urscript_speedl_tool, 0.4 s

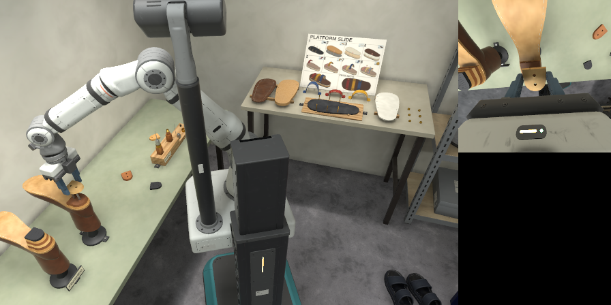R -556 767 751, 0 100 0, 34 0 94, 48. Base. Camera 1037, -4 66 75, 100 5 0

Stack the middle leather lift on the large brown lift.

speedl(in_tool([-0.003, -0.017, 0.012, 0.01, 0.01, -0.02]), a=5)
rq_move(168)
set_base([0.000, 0.000, 0.000])
